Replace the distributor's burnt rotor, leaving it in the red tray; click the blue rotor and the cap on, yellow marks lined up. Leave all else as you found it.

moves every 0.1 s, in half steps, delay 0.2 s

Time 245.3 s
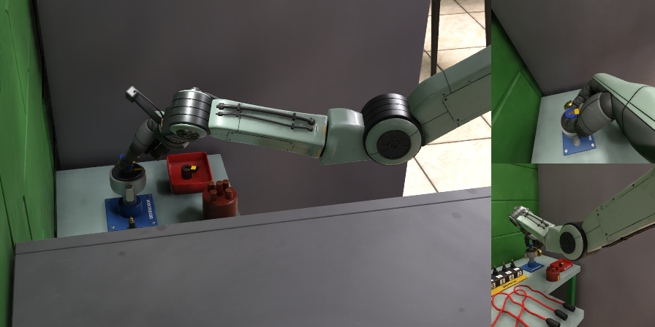C534 R443723584435576504523514596008t520536649i521573650m508554576r486552567e562684548

Rt500499500i500501500
hold
Ri500501500
Rt500499500i500501500
Rt500497500i499503500
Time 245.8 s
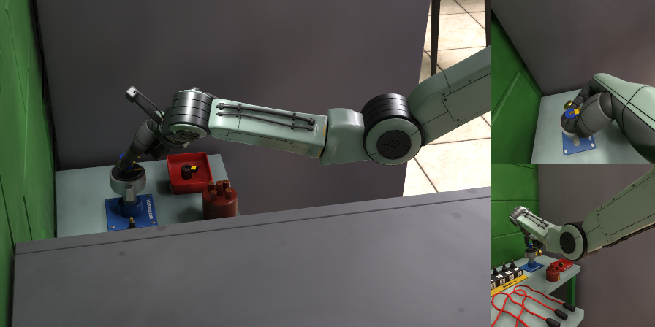C534 R443723584435576504523514596011t520535649i521575650m508554576r486552567e562684548

Rt500493500i499508500m500499503r500498503
Rm500500505r500497507
Rt500497500m500499509r500497508
Rr500498508
Rt500501500m499501505
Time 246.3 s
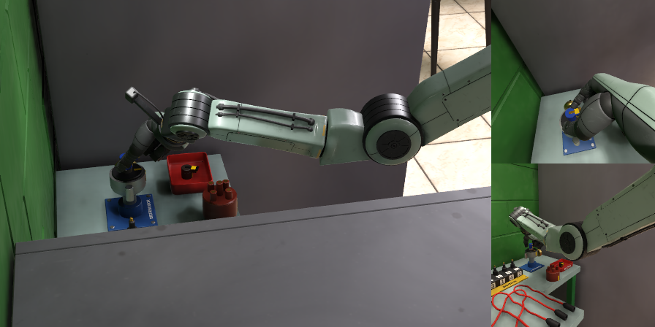C534 R443723584435576504523514596021t519528649i520583650m508553581r486549574e562684548

R500496500m500500503r500500503
R500482500m500500503r500500502
R500466498
R500462492m500500502
R498468484502500500500m500500502
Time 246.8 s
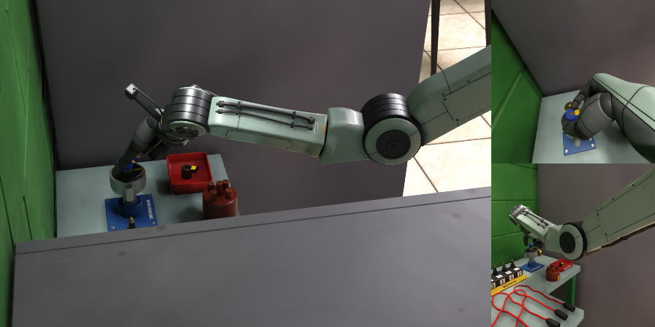C534 R443720584435576504523514596020t519529649i520584651m508553587r486548579e562683548

R496484472
R492500467502500500500
R495504477
R497502488
hold
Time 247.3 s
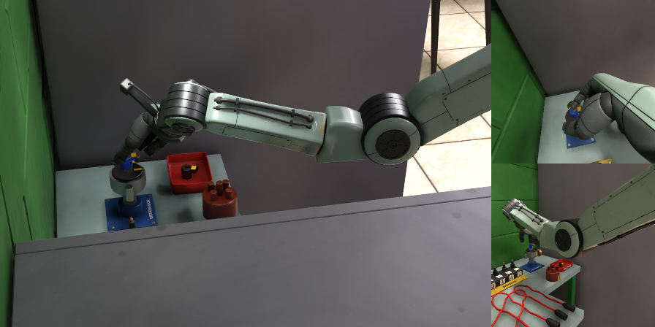C534 R442716577435576505523513597020t519529649i520584651m508553589r486548580e561682545

hold
hold
hold
hold
R500504500
R500508500
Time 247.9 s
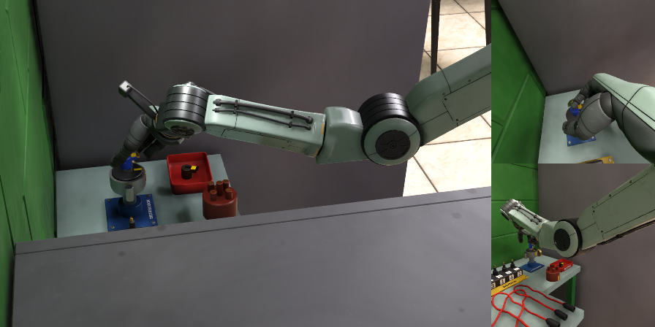C534 R442716577435576505523513596020t519529649i520584651m508553589r486548580e561681544

R500510500
R502514500
R500518500
R500522498i499501500
R500526498i498501500
